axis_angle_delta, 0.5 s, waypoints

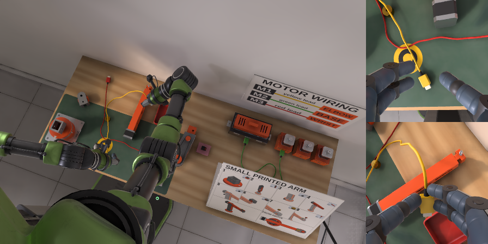R 485 52 132, -7 47 -88, 94 -26 -21, 10, tips 0 -15 144, 12 9 146, -12 14 147. L 211 77 101, 34 20 -92, 2 -98 -20, 30, tips 0 24 146, 12 -23 146, -12 -23 147. Base. Camera 188 -302 1285, 24 15 -96, 52 -85 -1

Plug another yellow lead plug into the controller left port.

right position: 0.0 0.0 0.0; gripper: 0.0; thumb: 0.0 1.0 -0.4; index: 0.0 -0.8 -0.3; middle: 0.0 -1.0 -0.4
left position: -1.5 2.5 -2.1; rotation: -0.43 0.43 0.80 42.7; gripper: 3.0; thumb: 0.0 -0.1 0.0; index: 0.0 0.0 0.0; middle: 0.0 0.0 0.0
base: 0.0 0.0 0.0
